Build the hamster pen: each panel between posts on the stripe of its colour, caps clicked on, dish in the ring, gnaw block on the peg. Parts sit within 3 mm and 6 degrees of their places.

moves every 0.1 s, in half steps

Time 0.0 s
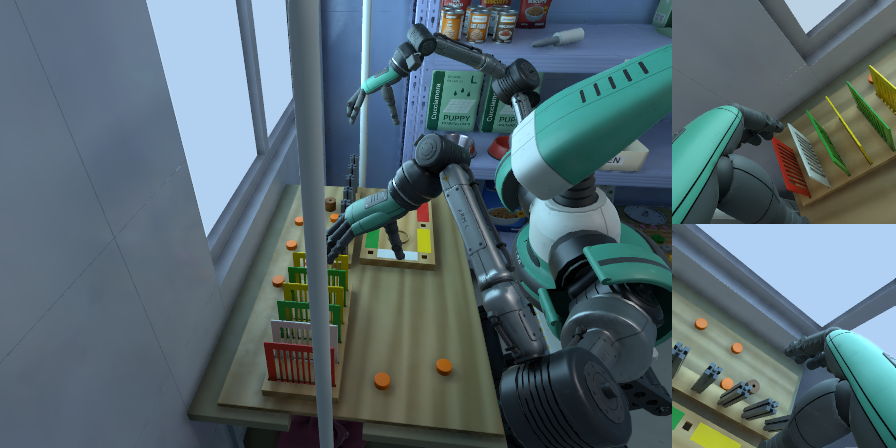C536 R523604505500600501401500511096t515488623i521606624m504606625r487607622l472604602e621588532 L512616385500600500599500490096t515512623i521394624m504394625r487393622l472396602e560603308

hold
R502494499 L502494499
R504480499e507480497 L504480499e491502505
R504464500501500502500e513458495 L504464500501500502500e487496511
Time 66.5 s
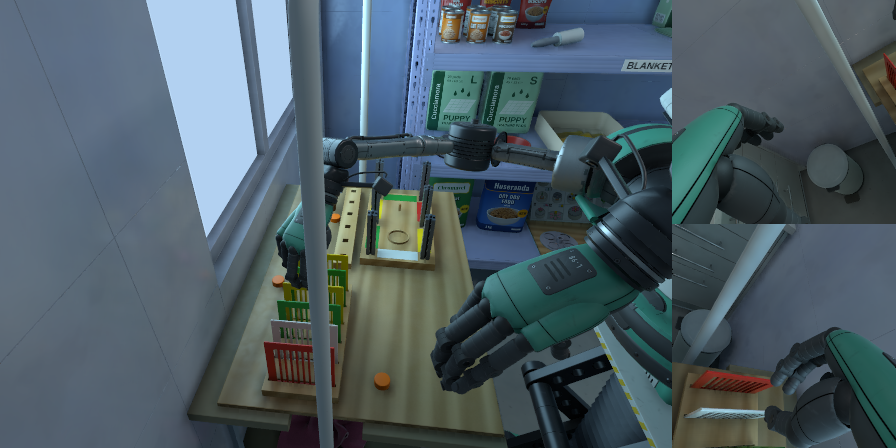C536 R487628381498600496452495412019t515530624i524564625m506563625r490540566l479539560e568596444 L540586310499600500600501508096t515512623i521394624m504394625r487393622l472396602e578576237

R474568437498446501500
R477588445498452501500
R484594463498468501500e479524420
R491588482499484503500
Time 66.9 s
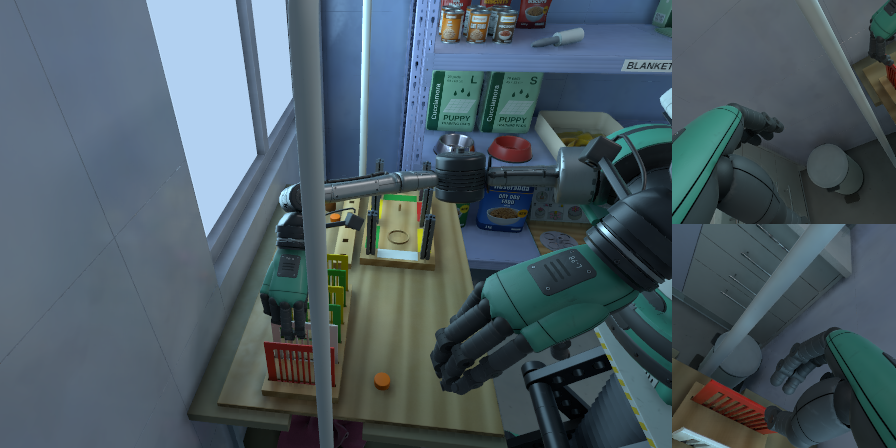C536 R482645369500600494484494401019t515530624i524564625m506563625r490540566l479539560e560602424 L540586310499600500600501508096t515512623i521394624m504394625r487393622l472396602e578576237

R495568498
R498546501
R499520503
R500506500
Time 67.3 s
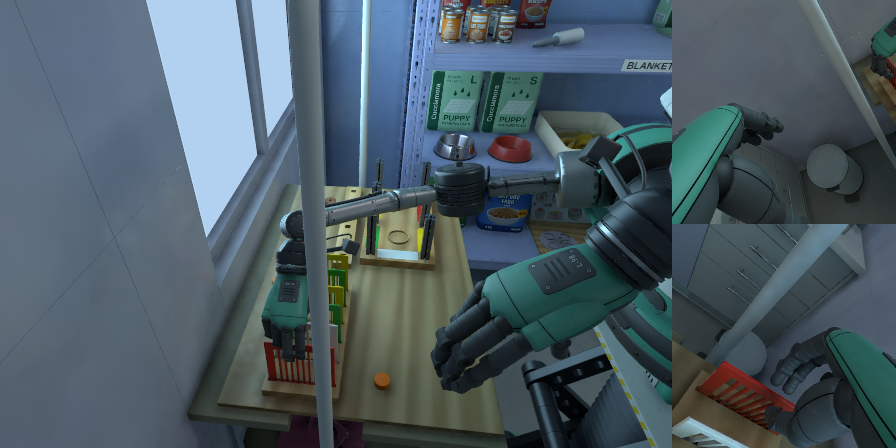C536 R481656369499600494487494401019t515530624i524564625m506563625r490540566l479539560e560606420 L540586310499600500600501508096t515512623i521394624m504394625r487393622l472396602e578576237

hold
hold
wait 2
R501498502
hold
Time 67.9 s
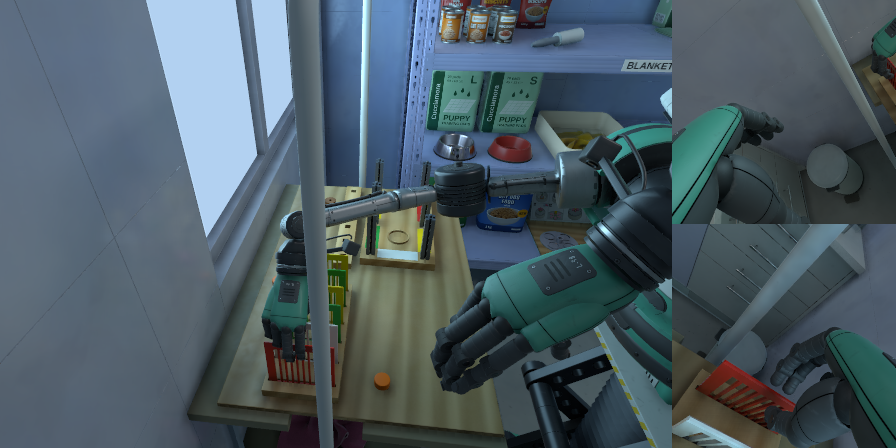C536 R481656369499600494486494401019t515530624i524564625m506563625r490540566l479539560e560606421 L540586310499600500600501508096t515512623i521394624m504394625r487393622l472396602e578576237

R501498502
hold
R500498500
hold
Rt500504500i500497500m500496500
hold
Rt500504500i500496500m500495500
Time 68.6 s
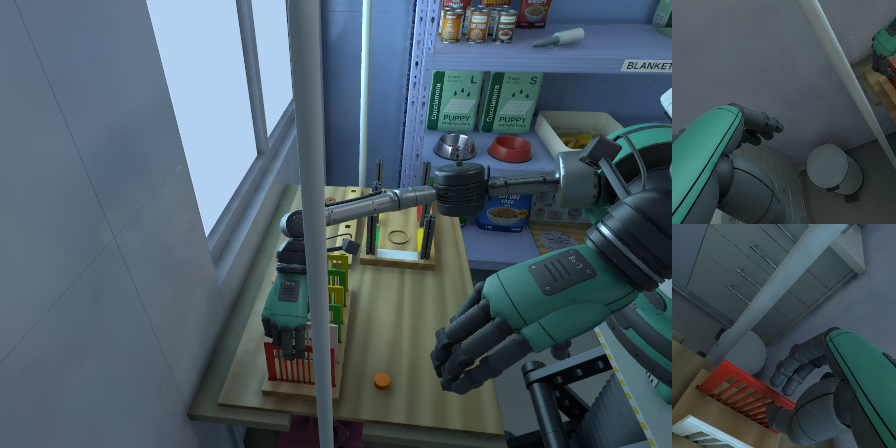C536 R481656369499600494486494401013t515533624i524561625m506561625r490540566l479539560e560606421 L540586310499600500600501508096t515512623i521394624m504394625r487393622l472396602e578576237

Rt500504500i500496500m500495500
Ri500496500m500495500
Rt499504500i500496500m500495500
Rt499504500i500496500m500495500
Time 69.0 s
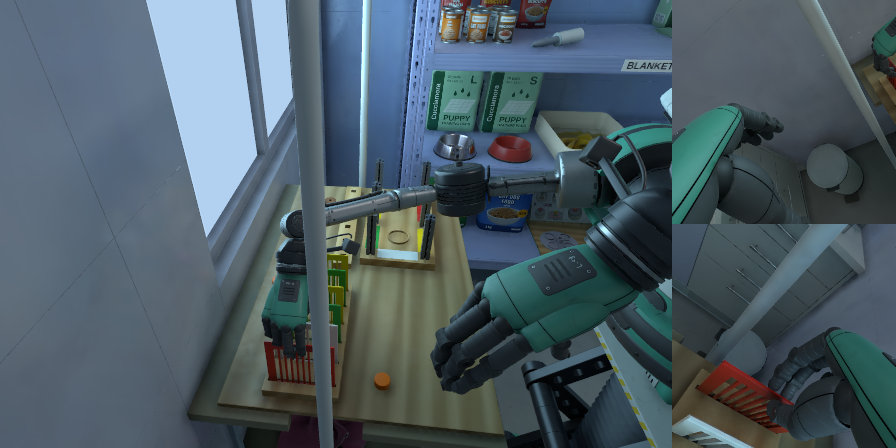C536 R481656369499600494486494401005t516536624i524557625m506555625r490540566l479539560e560606421 L540586310499600500600501508096t515512623i521394624m504394625r487393622l472396602e578576237

Rt500504500i500496500m500496500
Rt500499500i500496500m500500499
Rt500502499i500499500m500498499
Rt503525490i497491496m499488494r500500498l500500499
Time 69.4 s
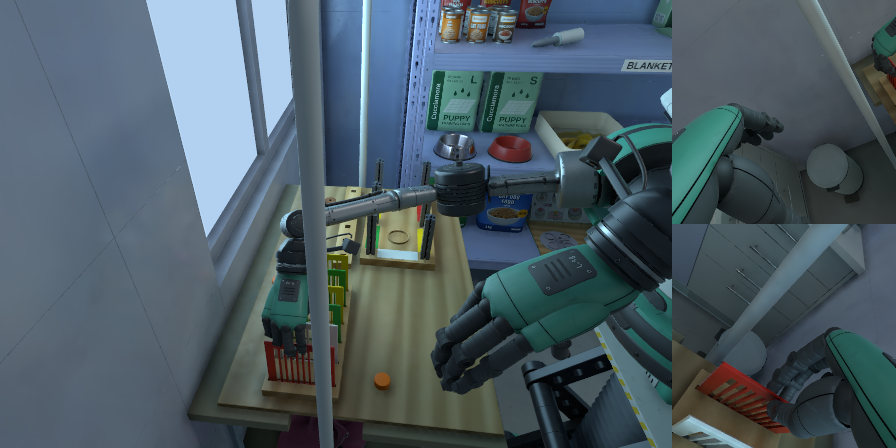C536 R481656369499600494486494401002t515536625i524553625m506554625r490540566l479539560e560606421 L540586310499600500600501508096t515512623i521394624m504394625r487393622l472396602e578576237

Rt507545474i495481490m498478487r500500497l501500497
Rt510553458i494473483m497472479r500500497
Rt510552459i494473483r500500497l501501497
R501492502m497471479r500500497
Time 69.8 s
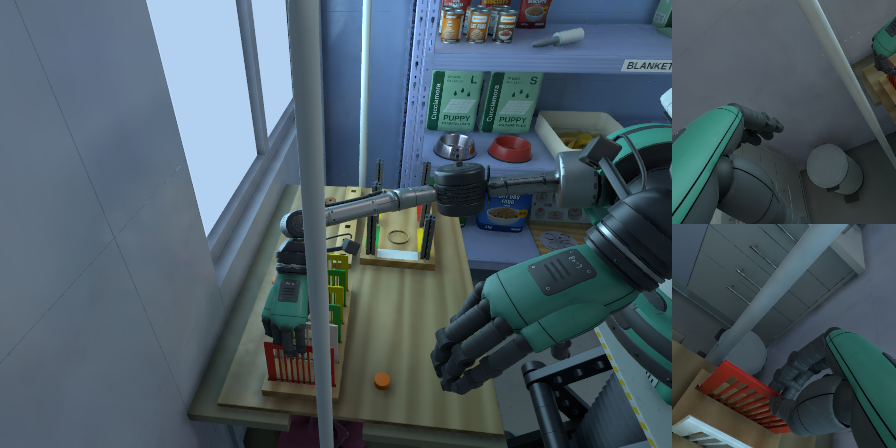C536 R481656369499600494486494401000t515541624i523553625m506553625r490540563l479539557e560606421 L540586310499600500600501508096t515512623i521394624m504394625r487393622l472396602e578576237

R501478502r500500497l500500498
R501462502r500500497l500500498
R501452502502500499500
R501432504r500501497l500501498
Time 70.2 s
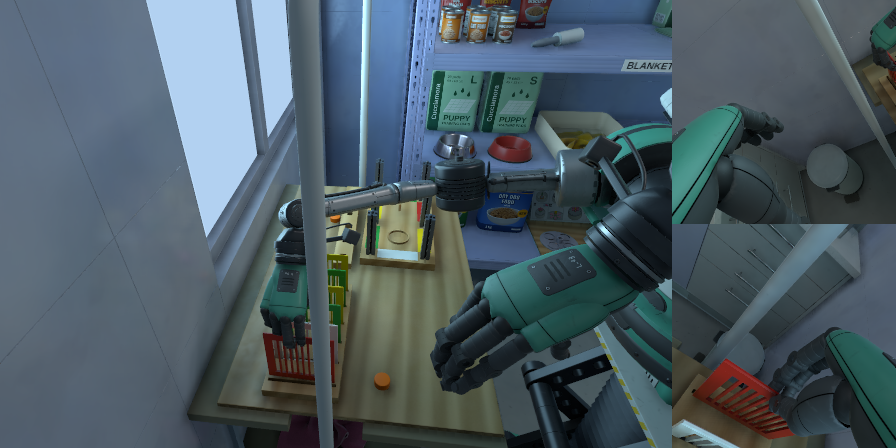C536 R481649369499600494487494401000t515541624i523553625m506552625r490540559l479540554e560603422 L540586310499600500600501508096t515512623i521394624m504394625r487393622l472396602e578576237

R504404505500502500500
R508386514500504500500e501448525
R514380525500508500500t509551460r499501499l500501498e505446535
R524394542500514500500e516458558
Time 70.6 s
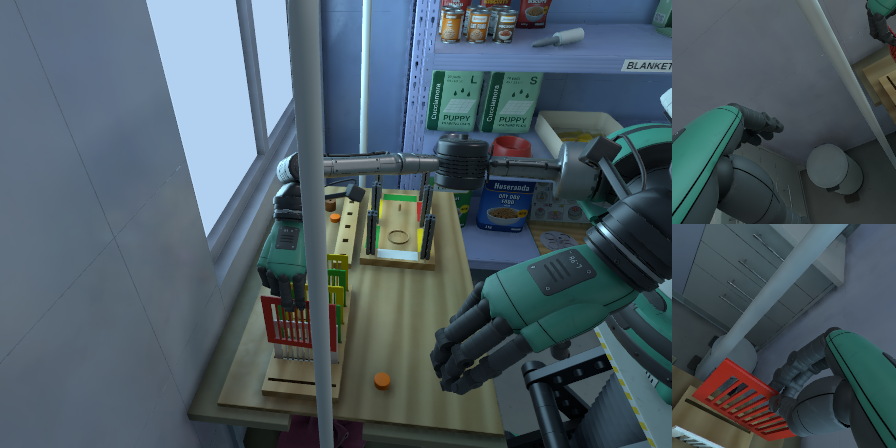C536 R483626372499600494483494402000t515541623i523553625m506552625r490541557l478541552e560593427 L540586310499600500600501508096t515512623i521394624m504394625r487393622l472396602e578576237

R537418565500520500500
R548444587500526500500r500501499
R553460602499530498500
R558474608499532498500e574500605
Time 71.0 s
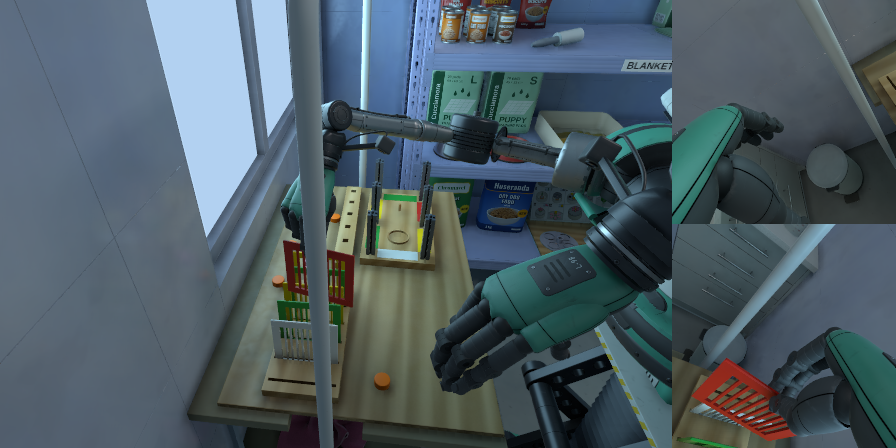C536 R493612389497600494466494406000t515541623i523553625m506552625r490542556l478542551e570590448 L540586310500600500600500508096t515512623i521394624m504394625r487393622l472396602e578576237

R561482610499534498500e584498599
R560486608500534500500e591498588
R560490608500534500500e595500575
R559492610499534498500e599498563
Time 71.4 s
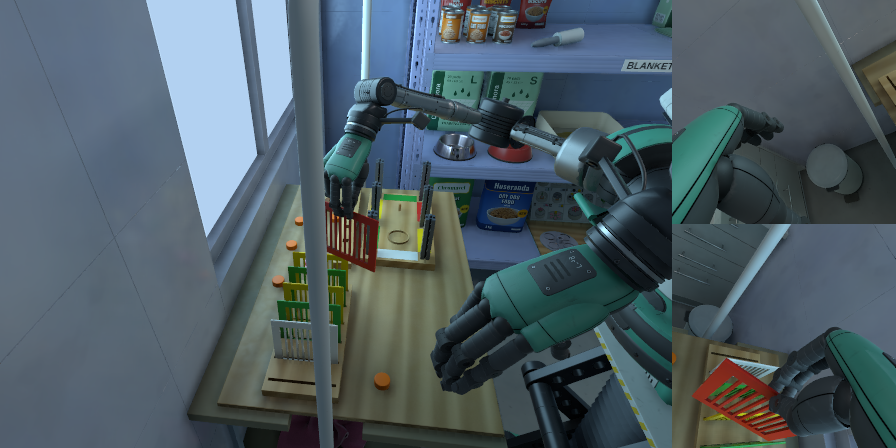C536 R506609412496600495443493418000t515541623i523553625m506552625r490543556l478542551e591590468 L540586310500600500600500508096t515512623i521394624m504394625r487393622l472396602e578576237

R559492612499534498500
R561494610501532497500
R561498610501532497500
R560498608500534500500
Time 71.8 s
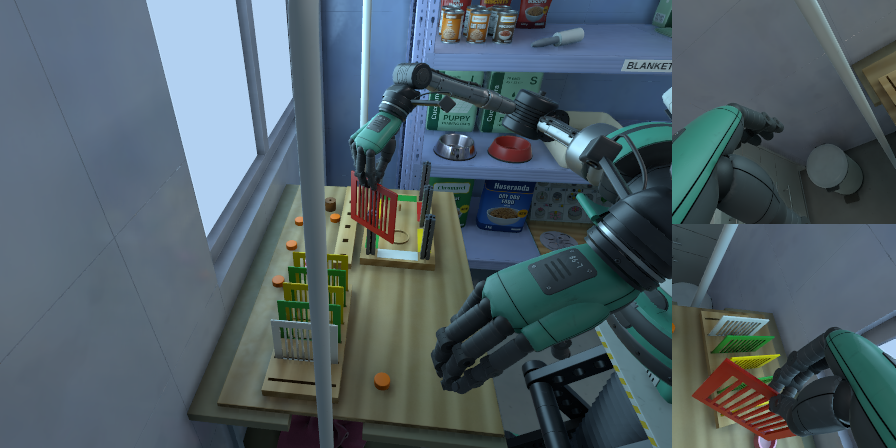C536 R520608436495600496424494435000t515541623i523553625m506552625r490543556l478542551e613590477 L540586310499600500600501508096t515512623i521394624m504394625r487393622l472396602e578575237

R560498608500534500500
R561498610501532497500
R561498610499534498500
R560500608500534500500e584496496
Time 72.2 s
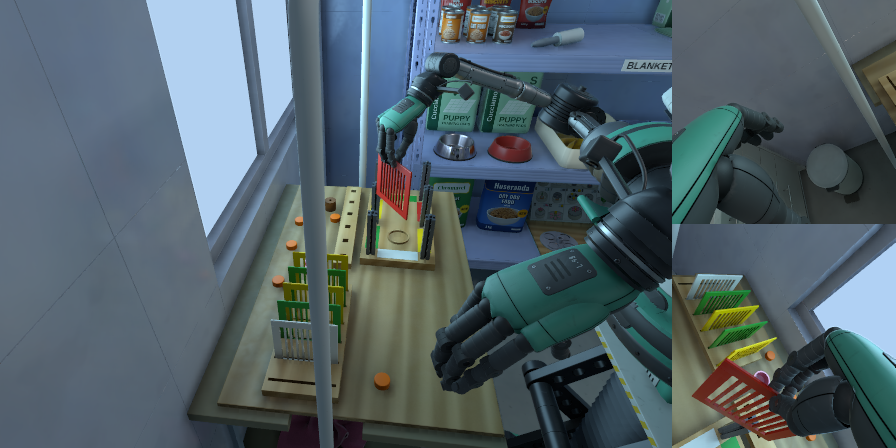C536 R532607457494600497412494454000t515541623i523553625m506552625r490543556l478542551e635587479 L540586310499600500600501508096t515512623i521394624m504394625r487393622l472396602e578575237

R560502608502534499500e574500491
R558500608502532499500
R558500608500532500500
R560504608499534498500
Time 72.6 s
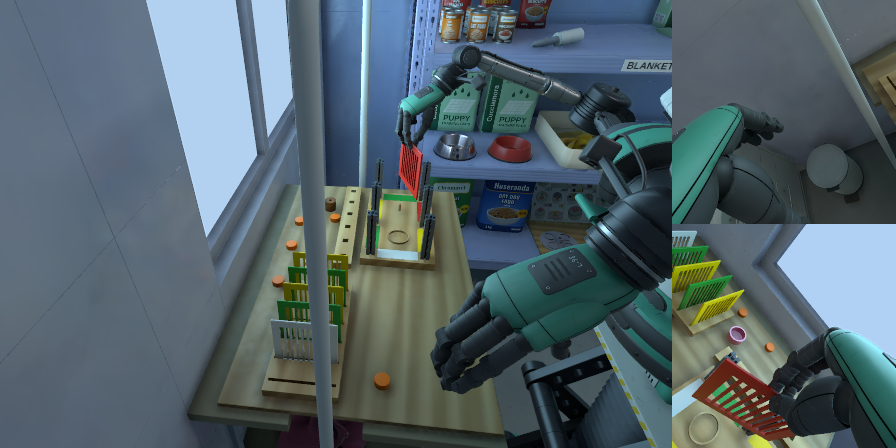C536 R546608480493600498403493477000t515541623i523553625m506552625r490543556l478542551e651587477 L540586310499600500600501508096t515512623i521394624m504394625r487393622l472396602e578576237

R560502608499534498500t508550461
R559504606502534499500
R558506602502532499500
R546508583500526500500e519506493
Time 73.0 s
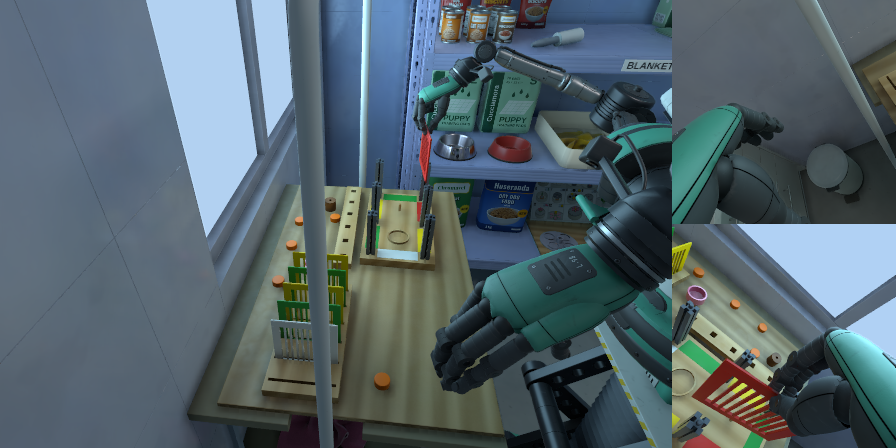C536 R560609503494600500400494503000t515541623i523553625m506552625r490543556l478542551e660586473 L540586310499600500600501508096t515512623i521394624m504394625r487393622l472396602e578576237

R531514553500516500500e511508496
R514512527502508499500e506502498
R505506509e502500499
R500500500e500500500
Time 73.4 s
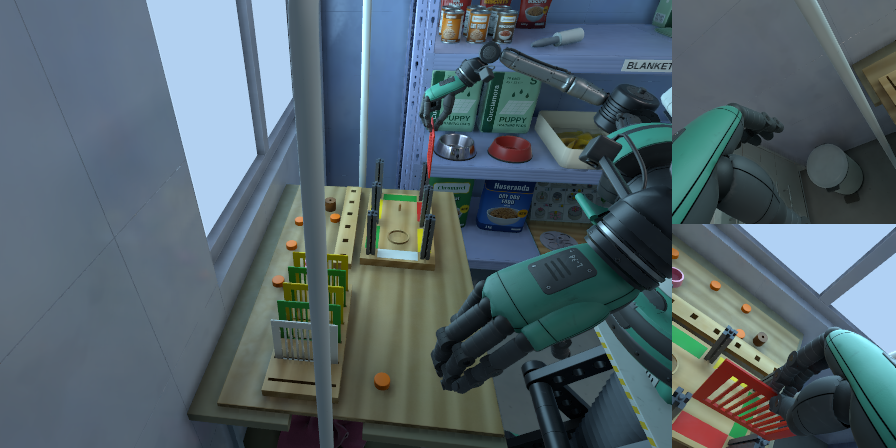C536 R566611513494600500401494514000t515541623i523553625m506552625r490543556l478542551e661587472 L540586310499600500600501508096t515512623i521394624m504394625r487393622l472396602e578576237

Re500498500
hold
hold
R499502498
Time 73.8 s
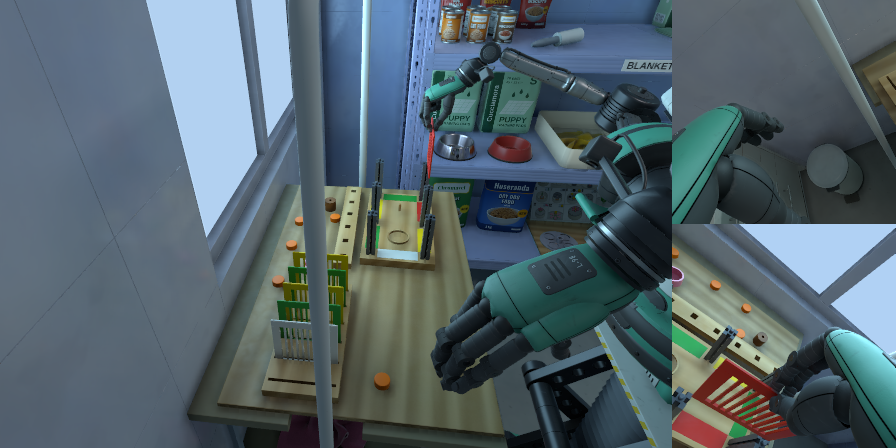C536 R566611513494600501401494514000t515541623i523553625m506552625r490543556l478542551e662587472 L540586310499600500600501508096t515512623i521394624m504394625r487393622l472396602e578576237

R500506496503500501500
R502508493504500500500
R502508493
R502508493504500500500
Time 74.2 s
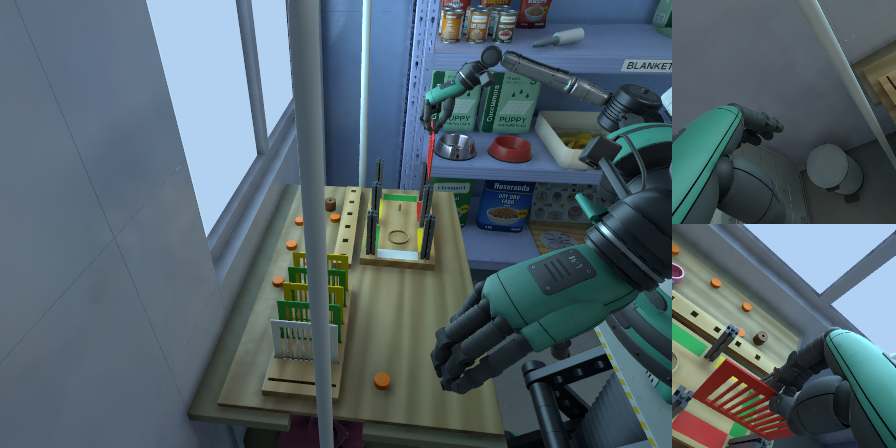C536 R566613512494600502401493513000t515541623i523553625m506552625r490543556l478542551e663586472 L540586310499600500600501508096t515512623i521394624m504394625r487393622l472396602e578576237

R500510494
R502510495504500500500
R502510495
R500510496
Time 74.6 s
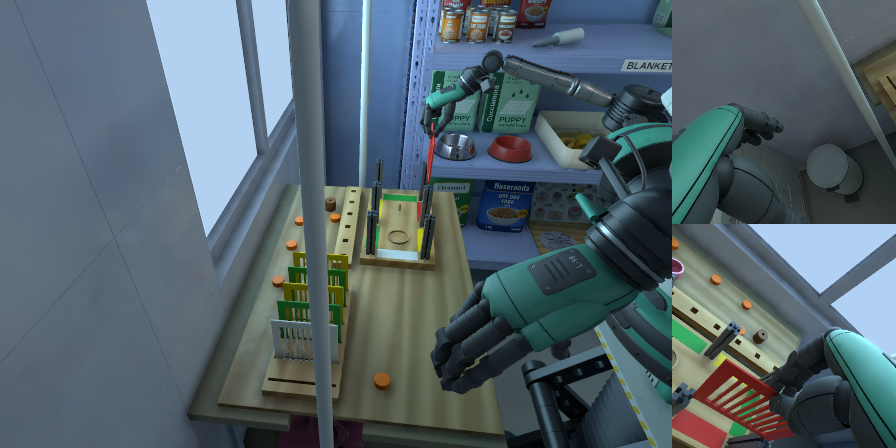C536 R566615511493600506401493513000t515541623i523553625m506552625r490543556l478542551e665586471 L540586310499600500600501508096t515512623i521394624m504394625r487393622l472396602e578576237

R499510498
R500510500
R500508500
R500508500
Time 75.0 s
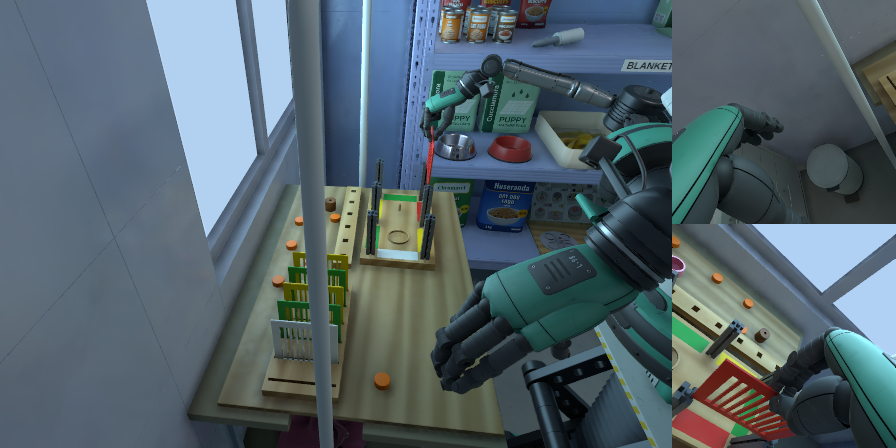C536 R566617511493600506401493513000t515541623i523553625m506552625r490543556l478542551e665586470 L540586310499600500600501508096t515512623i521394624m504394625r487393622l472396602e578576237

R501510502498500501500
R501510504
R501508504496500501500
R501504502
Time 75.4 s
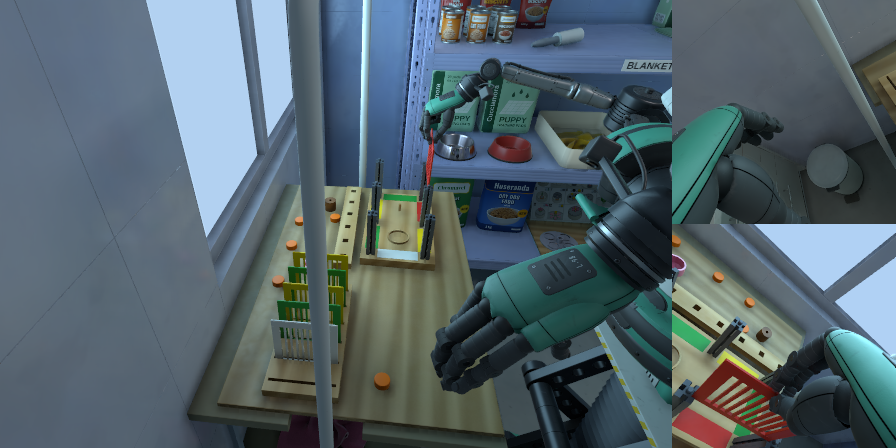C536 R566620512493600504401492513000t515541623i523553625m506552625r490543556l478542551e665587470 L540586310499600500600501508096t515512623i521394624m504394625r487393622l472396602e578576237

hold
hold
R500510504498500501500
R500524506496500500500
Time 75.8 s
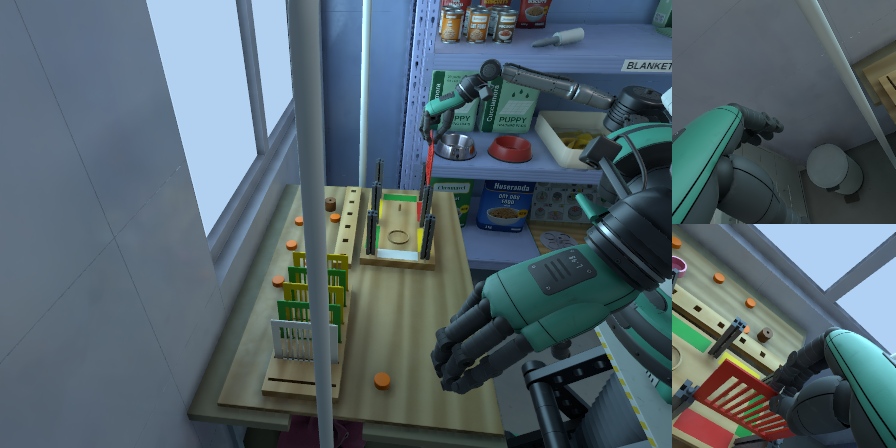C536 R566621512492600503401492513000t515541623i523553625m506552625r490543556l478542551e665587471 L540586310499600500600501508096t515512623i521394624m504394625r487393622l472396602e578576237

R500540506496500500500
R500554504496500501500
R501560502
R500562500
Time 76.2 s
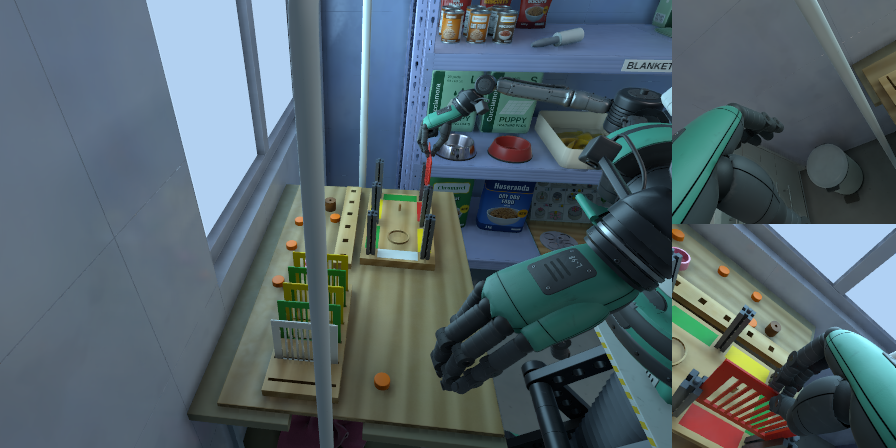C536 R566632513492600500401492514000t515541623i523553625m506552625r490543556l478542551e665588471 L540586310499600500600501508096t515512623i521394624m504394625r487393622l472396602e578576237

R500562500
R500562500
R500554500e500512500
R500544500t508550462
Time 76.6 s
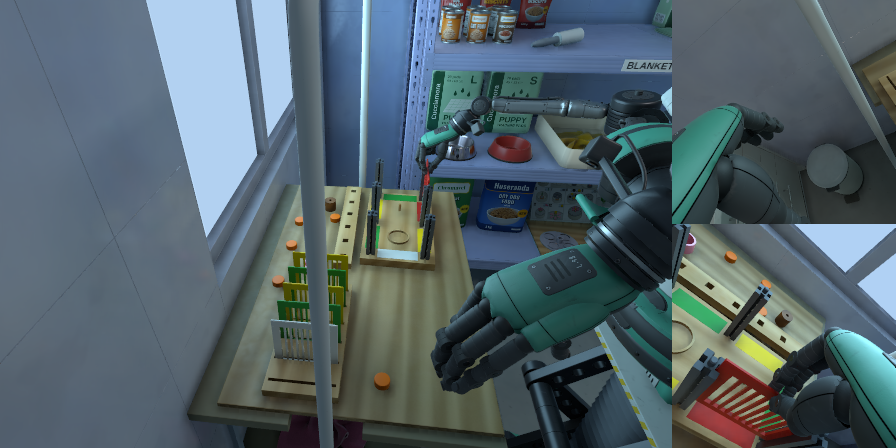C536 R566645513492600500401492514000t515541623i523553625m506552625r490543556l478542551e665589471 L540586310499600500600501508096t515512623i521394624m504394625r487393622l472396602e578576237

R500530500
R500520500
hold
hold
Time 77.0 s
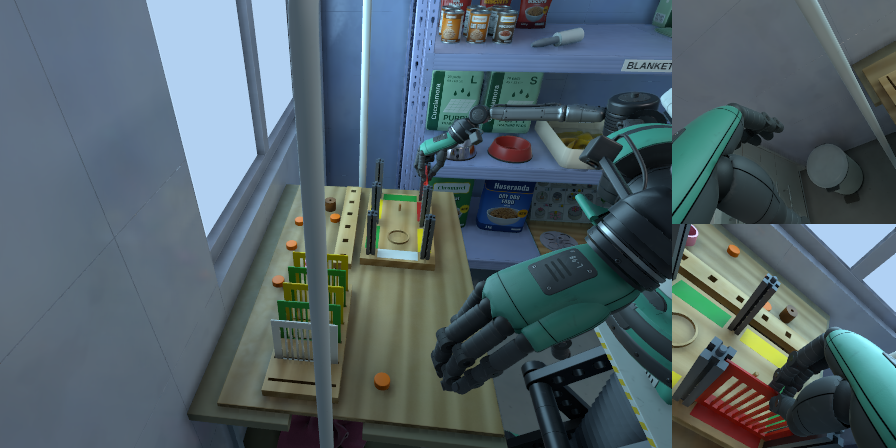C536 R566650513492600500401492514000t515541623i523553625m506552625r490543556l478542551e664590471 L540586310499600500600501508096t515512623i521394624m504394625r487393622l472396602e578576237

R500502500
hold
Rt504541475i495478488m498477485
R502500499t501515494i498492497m499491496
R502498499t500499500i500501500m500501500
R500498500i500501500
Rt500499499i500502499m500502499
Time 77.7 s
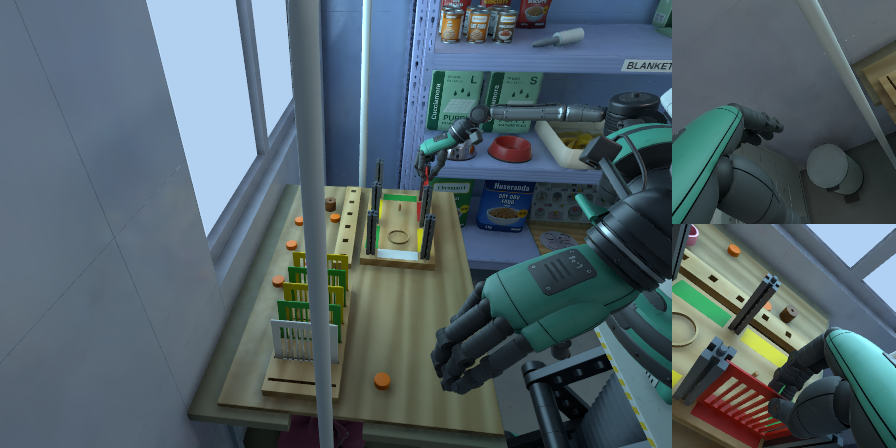C536 R566650513492600500401492514001t515538624i523555625m506554626r490543556l478542551e664590471 L540586310499600500600501508096t515512623i521394624m504394625r487393622l472396602e578576237

Rt500499499i500502499m500502499
Rt500495499i500506500m500505500r500499501l500499501
Rt500490500i500510501m500509500r500497503
Rt500493501i500508501r500498506l501498505
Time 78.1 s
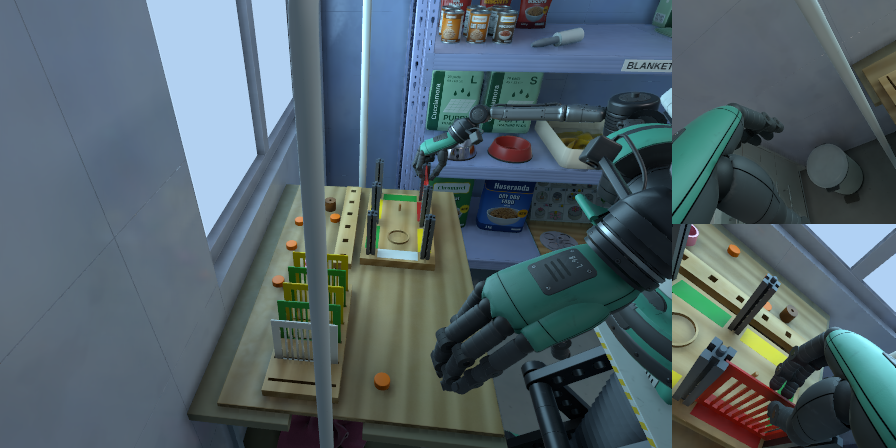C536 R566649513492600500401492514012t515533623i523561625m506560625r490541557l478541552e664590471 L540586310499600500600501508096t515512623i521394624m504394625r487393622l472396602e578576237

R500496500i501503500m500504500l501499504
R500482500r500500503
R496466495500498500500r500500502l500500502
R484450474500486500500r500500502
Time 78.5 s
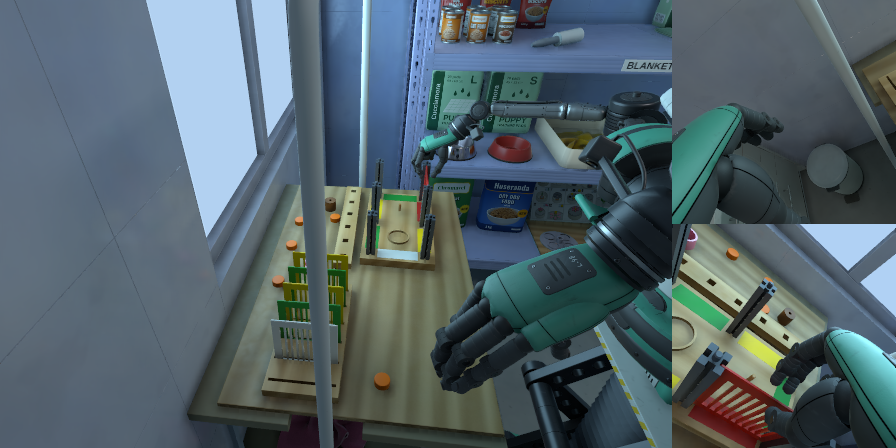C536 R566646513492600500401492513020t515529624i524564625m506564625r490540562l479540556e665589471 L540586310499600500600501508096t515512623i521394624m504394625r487393622l472396602e578576237

R470442449500472500500r500500502l500500502
R454446423500458500500r500500502
R441458407500450500500r500500502l500500502
R438470397500446500500
